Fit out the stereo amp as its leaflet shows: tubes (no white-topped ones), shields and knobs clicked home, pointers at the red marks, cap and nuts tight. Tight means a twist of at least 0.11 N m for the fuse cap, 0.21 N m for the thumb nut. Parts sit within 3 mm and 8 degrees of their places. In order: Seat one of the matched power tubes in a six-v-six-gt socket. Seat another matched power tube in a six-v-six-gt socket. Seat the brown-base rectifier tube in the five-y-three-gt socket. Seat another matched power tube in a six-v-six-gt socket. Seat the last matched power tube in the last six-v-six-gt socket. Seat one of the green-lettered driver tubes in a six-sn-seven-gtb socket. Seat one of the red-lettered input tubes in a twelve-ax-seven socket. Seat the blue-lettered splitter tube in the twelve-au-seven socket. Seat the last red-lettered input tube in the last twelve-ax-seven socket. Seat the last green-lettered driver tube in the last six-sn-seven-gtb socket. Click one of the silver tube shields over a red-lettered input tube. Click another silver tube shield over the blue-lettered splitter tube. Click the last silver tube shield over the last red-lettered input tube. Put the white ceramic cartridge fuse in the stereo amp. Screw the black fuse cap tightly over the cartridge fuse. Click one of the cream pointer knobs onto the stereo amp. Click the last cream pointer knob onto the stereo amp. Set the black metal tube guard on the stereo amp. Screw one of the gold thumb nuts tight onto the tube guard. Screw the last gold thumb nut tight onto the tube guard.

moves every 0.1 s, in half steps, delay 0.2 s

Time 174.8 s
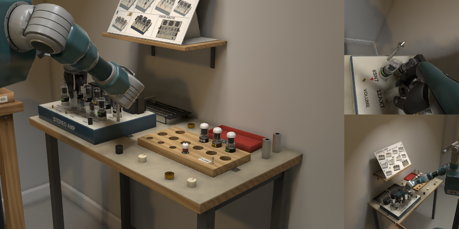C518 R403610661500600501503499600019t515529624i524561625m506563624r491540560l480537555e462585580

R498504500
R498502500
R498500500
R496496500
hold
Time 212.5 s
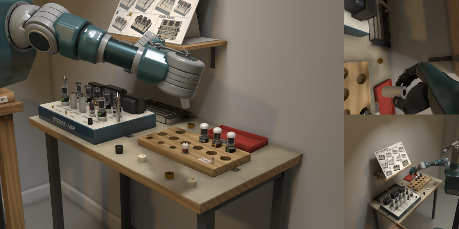C518 R505595610553584492516499599019t515528624i524562625m506561625r490540559l480537556e502558509

R400480544500510504500
R400482544500510504500
R398482542500510504500
R404484538500510504500
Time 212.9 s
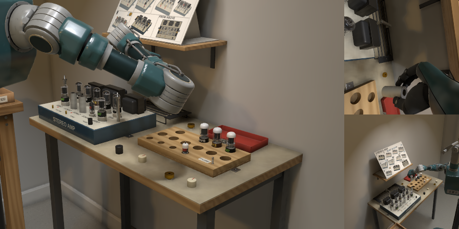C518 R483591619551585489523499597019t515528624i524562625m506561625r490540559l480537556e497573531

R411488537502510504500e468496596
R413490533501510506500e502432591
R415490529501510506500e521388588
R417494527501510506500e507384587
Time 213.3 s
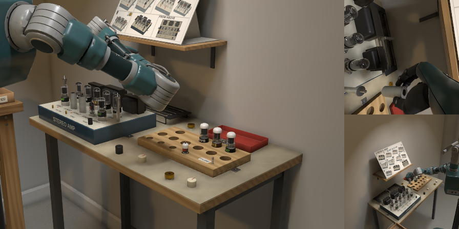C518 R463588627547587486530499596019t515528624i524562625m506561625r490540559l480537556e488578554

R407498528501510508500e482398591
R397502527503512508500e460412593
R395510525503512508500e445438586
R402518522503512508500e438460573
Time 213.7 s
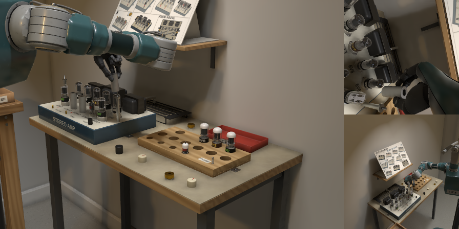C518 R444587633543589483537500593019t515528624i524562625m506561625r490540559l480537556e488556574

R424528516501508506500e452478550
R451532508502506504500e465488531
R478522502e485496513
hold
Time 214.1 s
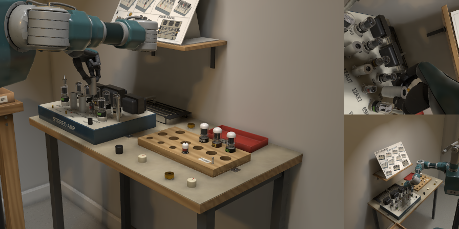C518 R426592637538591482544500590019t515528624i524562625m506561625r490540559l480537556e475545590

hold
hold
R498512502498500502500e502492500
R500528504496500504500e504484500
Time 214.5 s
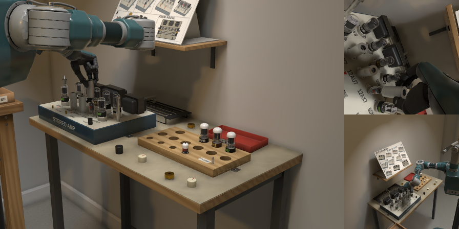C518 R425594637537591482545500589019t515528624i524562625m506561625r490540559l480537556e473545592

R502540504496500504500e500486502
R500546502e498488504
R498544500
R498538500
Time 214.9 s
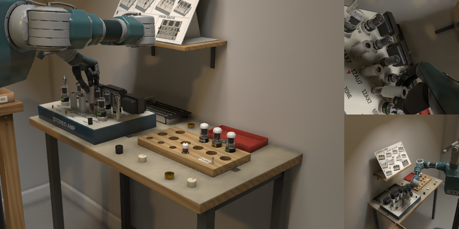C518 R425601638535591479545503589019t515528624i524562625m506561625r490540559l480537556e473543592

R498530498
R498522498
R496514498
R496508500
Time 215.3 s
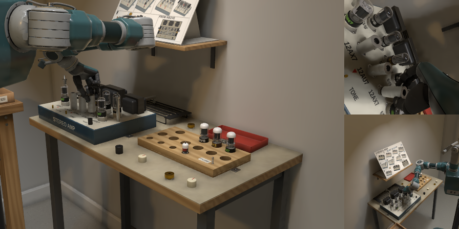C518 R425608638535591479545503589019t515528624i524562625m506561625r490540559l480537556e473544593

R498504500
hold
R498502498
hold
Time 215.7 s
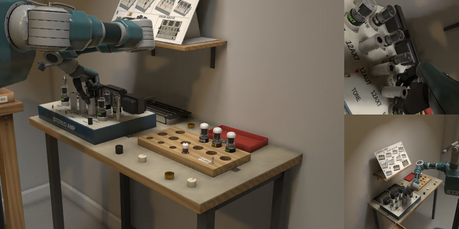C518 R425610638535592480545503589019t515528624i524562625m506561625r490540559l480537556e472546593

R498504498
R498506498
hold
hold
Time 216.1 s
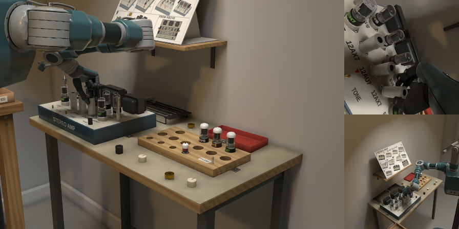C518 R425610638535592480545503589019t515528624i524562625m506561625r490540559l480537556e472546593

R502502498
R504500498
hold
R498500500
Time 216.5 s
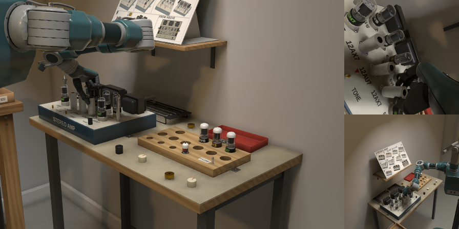C518 R425610638535592480545503589019t515528624i524562625m506561625r490540559l480537556e472546592

hold
R494498499
hold
R496500498
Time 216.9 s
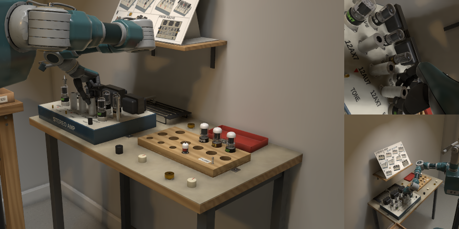C518 R426610638535592480545503589019t515528624i524562625m506561625r490540559l480537556e473546592

R496500496
hold
R500498498
hold
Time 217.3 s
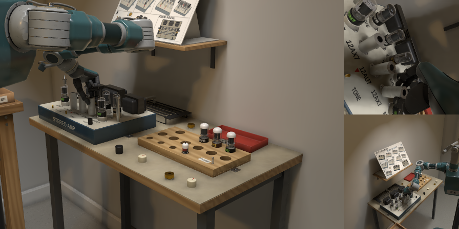C518 R425610638535592480545503589019t515528624i524562625m506561625r490540559l480537556e472546592

hold
R498500500
hold
hold
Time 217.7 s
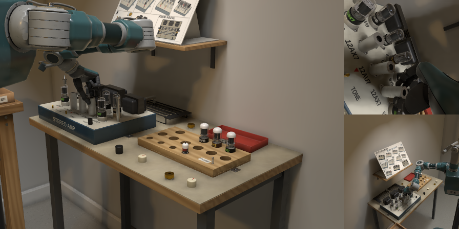C518 R426610638535592480545503589019t515528624i524562625m506561625r490540559l480537556e473546592

R496502500
R496504500
hold
hold
hold
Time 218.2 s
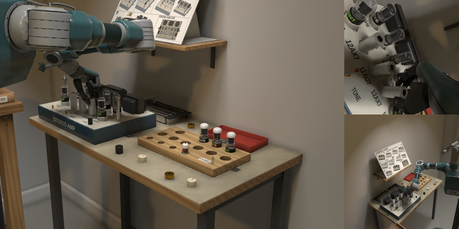C518 R426611638535592480545503589019t515528624i524562625m506561625r490540559l480537556e472547592

hold
hold
R498500498
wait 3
R498502498
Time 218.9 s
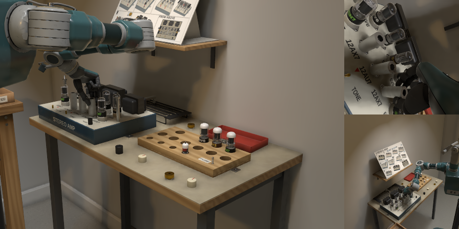C518 R426611638535592480545503589019t515528624i524562625m506561625r490540559l480537556e472547592

R498508498
R498510500
R498510500
R498514498
R498516498
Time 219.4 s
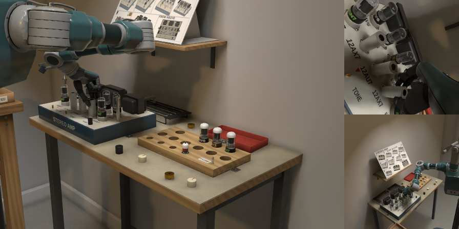C518 R426612638535592480545503589019t515528624i524562625m506561625r490540559l480537556e472547592

R498520498498500500500
R498520498e496504502
R498514496
hold
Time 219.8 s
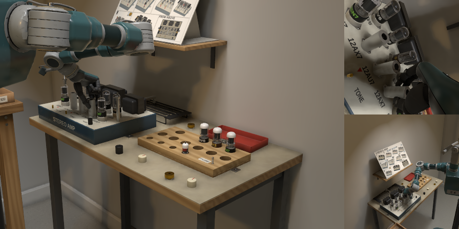C518 R426614638535592480545503589019t515528624i524562625m506561624r490540559l480537556e472548592

hold
hold
R498502496t502516496i499493498m500493497l499500500
R498498496t500501500i500500501m500499500l500500501
R498498498t500499500i500501500m500501500l501500500
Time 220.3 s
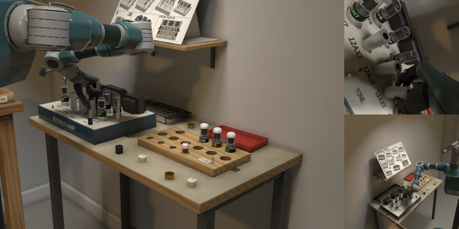C518 R426615638535592480545503589019t515528624i524562625m506561624r490540559l480537556e472548592

Rt500499500i500501500m500501500l501500500
Rt500499499i500502499m500502499
R498496498t500498500i500502500m500503500
R498486498t500493500i500509500m500510500r500500502l500501501
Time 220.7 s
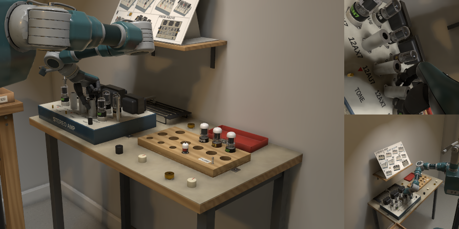C518 R426615638535591479545503589024t515525624i525564625m506563625r490540559l480537556e472548592

R498474500t500495500i499508500l500501502
R498466500t500498500l500501503
R498462500m501502501r500500502
R498464500r500500502l500501502e502478502
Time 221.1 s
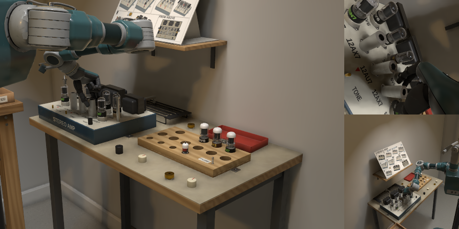C518 R426612638535591479545503589037t515520624i524571625m506571625r490540561l479538557e472547592

R496468498502500502500r500500502e504464502
R495480492507500511500r500500502e517466491
R493490485512500521500r500500502e530484476
R496498480516500527500r500500502
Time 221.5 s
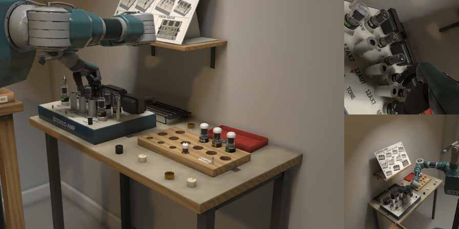C518 R426604638533592481545503589038t515520624i524573625m507573626r490540563l479539559e473541592

R496500480518500528500
R494500479518500528500
R492500481516500527500e542528449
R495506484512500521500e532528457
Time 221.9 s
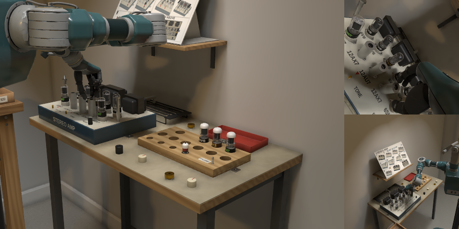C518 R424604634514599492544501590038t515520624i524573625m507573626r490540565l479539559e482541585

R497512490509500513500e521524470
R496510496505500506500e511514483
hold
hold
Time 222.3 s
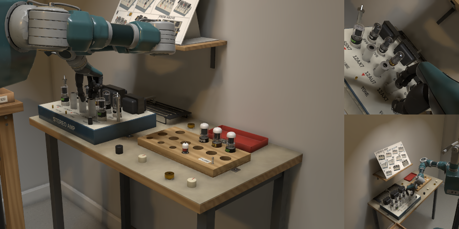C518 R423606631500600499544500590038t515520624i524573625m507573626r490540565l479539559e488546577

R498500498
hold
hold
hold
R498504500
